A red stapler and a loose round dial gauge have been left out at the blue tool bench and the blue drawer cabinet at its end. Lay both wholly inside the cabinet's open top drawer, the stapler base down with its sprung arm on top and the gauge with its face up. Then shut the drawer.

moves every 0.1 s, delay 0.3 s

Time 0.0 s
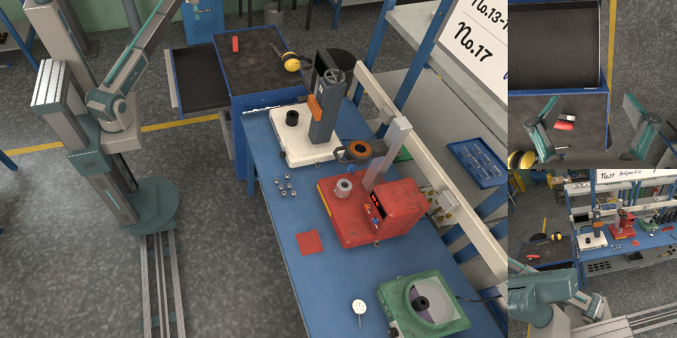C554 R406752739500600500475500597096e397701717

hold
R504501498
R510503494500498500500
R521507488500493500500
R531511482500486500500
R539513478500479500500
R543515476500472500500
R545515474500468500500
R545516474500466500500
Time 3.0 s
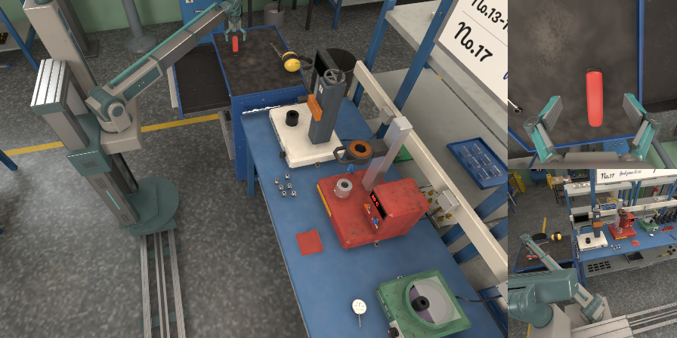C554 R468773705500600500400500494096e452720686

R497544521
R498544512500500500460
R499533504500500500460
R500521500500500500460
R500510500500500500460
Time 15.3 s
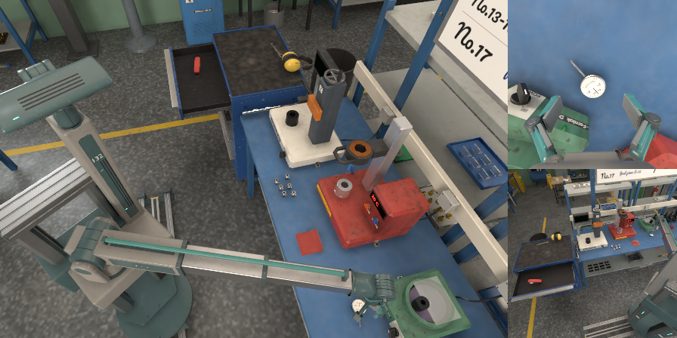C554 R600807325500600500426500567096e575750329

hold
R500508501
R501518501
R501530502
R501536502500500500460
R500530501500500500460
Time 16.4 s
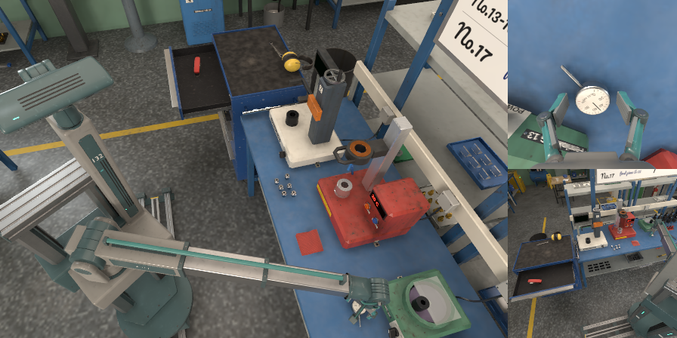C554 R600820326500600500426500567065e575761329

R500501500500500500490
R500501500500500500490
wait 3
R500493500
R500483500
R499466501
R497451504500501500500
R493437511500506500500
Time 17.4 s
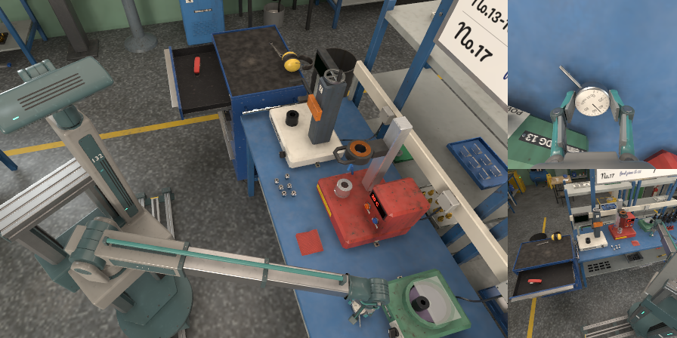C554 R600819326500600500426500567055e575760329

R488431519500512500500
R479432531500520500500
R471440543500526500500
R464454554500529500500
R459468561500531500500
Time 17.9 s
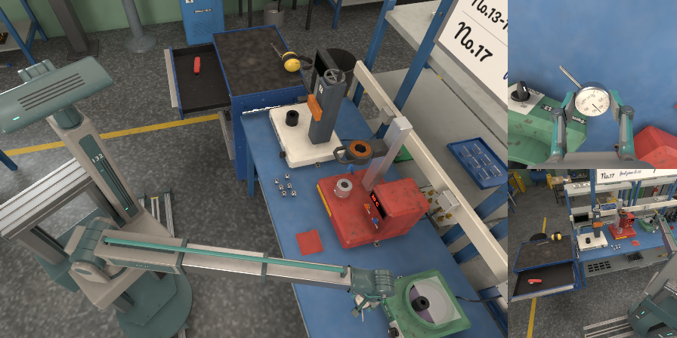C554 R598797329500600500432500573055e572739334

R456481566501531500500
R454491568501531500500
R454496569501531500500
R453498570500531500500
R453499570500531500500
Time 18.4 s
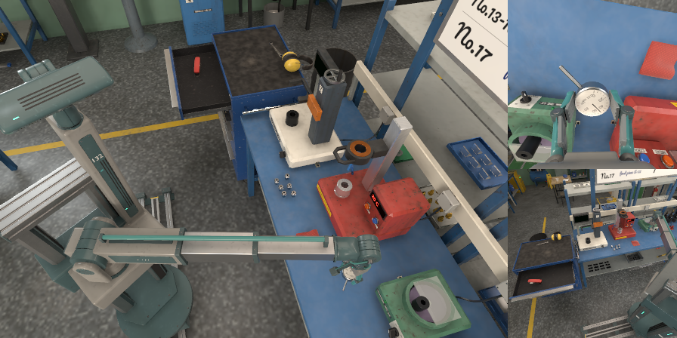C554 R582782353501600500467500595055e555727356

R454500569500531500500
R457500564501526501500
R462500556501520501500
R471500543501512501500
R479500531500507500500
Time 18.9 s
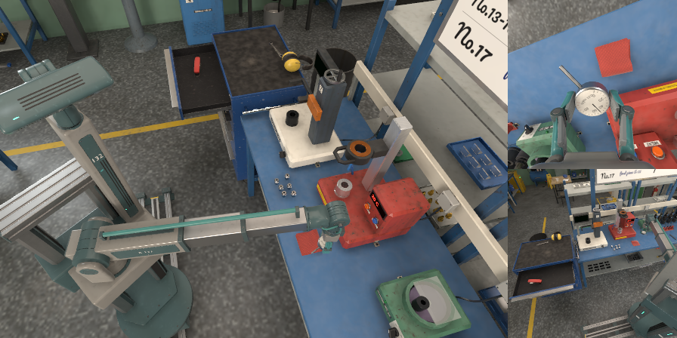C554 R563781381501600499511501599055e536727381

R488500518
hold
hold
hold
hold
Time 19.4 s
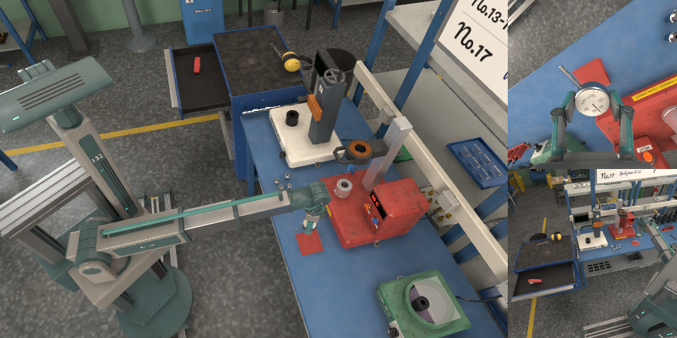C554 R553781396500600499525500597055e528728391

R500499500 B499500502
B497502509
B493505519
B488508529
B485511538
B482514546
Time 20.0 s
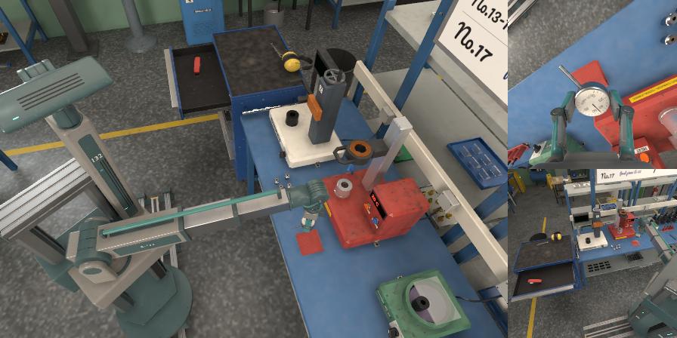C554 R552781400500600500524500597055e527727398

B479517554
B477520562
B476524568
B475527573
B474530576
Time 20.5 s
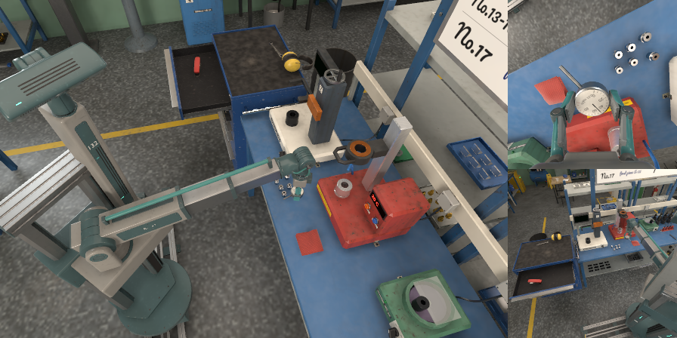C554 R540781445500600500507500600055e515727442

R499499500501500500500 B475532579
B477535580
B480536580
B481536579
B484536577
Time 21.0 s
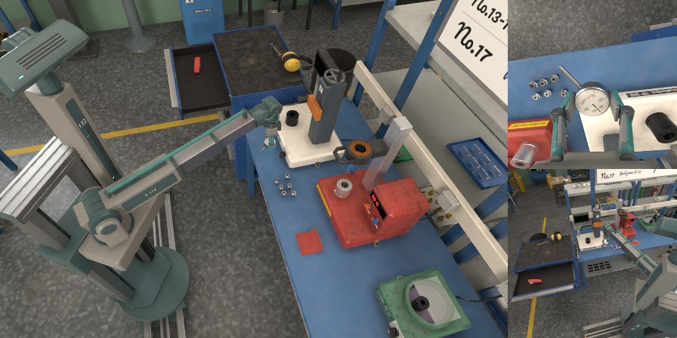C554 R508781516501600500478500598055e485728508

B488535573
B491533568
B493530562
B495526555
B497522547
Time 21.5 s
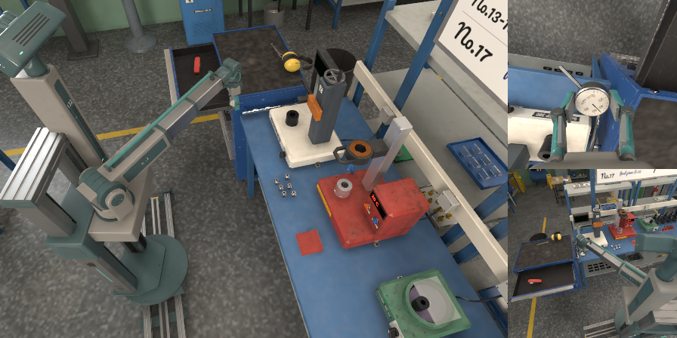C554 R463782579500600500451500587055e445728563

B498518539
B499514530
B500509520
B500504510
hold
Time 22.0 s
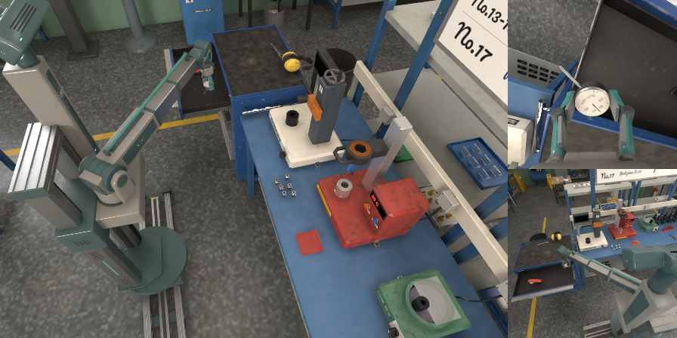C554 R428781611500600500436500577055e416728590

hold
hold
hold
hold
R498502506500501500500
